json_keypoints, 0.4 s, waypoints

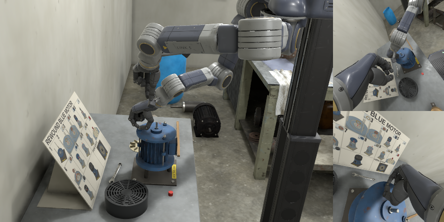R 492 -9 193, 4 -3 -100, 90 -44 5, 1, tips 20 34 107, 19 55 109, 7 45 63, -10 44 56, -22 42 50. L 446 195 423, 0 0 -100, -16 99 0, 3, tips 15 -38 125, 23 -55 125, 6 -56 125, -10 -40 66, -21 -39 59. Base. Camera 406 1308 898, -1 -90 -43, -100 -2 5
{"right": {"points": [486.5, -5.5, 312.5, 482.2, -4.2, 192.1, 500.9, -13.3, 193.2], "thumb": [19.6, 34.2, 106.6], "index": [18.6, 54.9, 108.5], "middle": [6.7, 45.3, 62.9], "ring": [-10.0, 43.6, 55.6], "little": [-22.4, 42.4, 50.3]}, "left": {"points": [446.6, 194.5, 542.6, 444.7, 206.0, 422.6, 448.3, 183.3, 422.6], "thumb": [15.4, -37.8, 124.8], "index": [23.3, -55.3, 125.3], "middle": [6.1, -56.2, 125.0], "ring": [-9.7, -40.4, 65.7], "little": [-21.1, -39.2, 59.3]}, "base": [0.0, 0.0, 0.000]}

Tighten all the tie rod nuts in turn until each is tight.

{"right": {"points": [486.9, -4.7, 311.8, 479.6, -1.4, 191.3, 504.8, -13.9, 192.7], "thumb": [19.6, 28.7, 106.5], "index": [17.7, 61.5, 108.4], "middle": [6.7, 45.3, 62.8], "ring": [-10.2, 42.8, 56.1], "little": [-21.6, 41.5, 51.8]}, "left": {"points": [447.0, 195.0, 542.1, 445.1, 206.6, 422.1, 448.7, 183.8, 422.1], "thumb": [15.1, -37.9, 124.7], "index": [23.9, -55.3, 125.6], "middle": [6.0, -57.5, 126.2], "ring": [-9.8, -40.4, 65.8], "little": [-20.8, -39.3, 59.3]}, "base": [0.3, 0.2, 0.000]}
